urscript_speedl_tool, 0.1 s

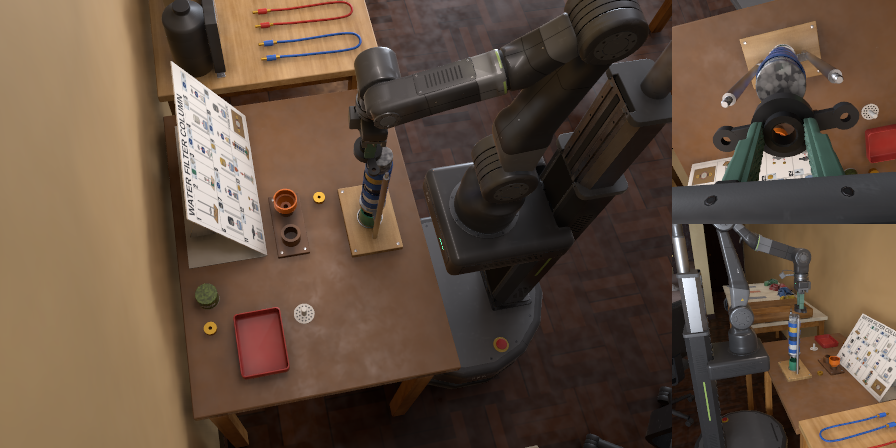R 101 1134 723, 0 100 0, 6 0 -100, 35. Base. Camera 1499, 3 90 43, 100 -3 0

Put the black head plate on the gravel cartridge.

speedl(in_tool([0.052, 0.000, 0.003, 0.02, -0.03, 0.00]), a=5)
rq_move(199)
set_base([0.000, 0.000, 0.00])
